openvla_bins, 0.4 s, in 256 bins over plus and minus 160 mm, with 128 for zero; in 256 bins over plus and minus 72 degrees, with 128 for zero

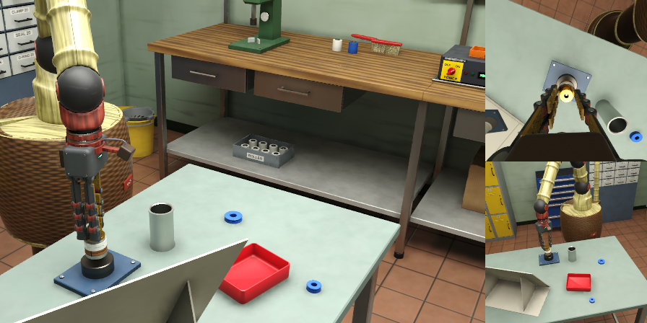R -295 125 1107, -3 91 41, 14 -40 90, 37. Camera 704, 2 -91 -42

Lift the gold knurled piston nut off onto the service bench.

128 128 128 128 128 128 36
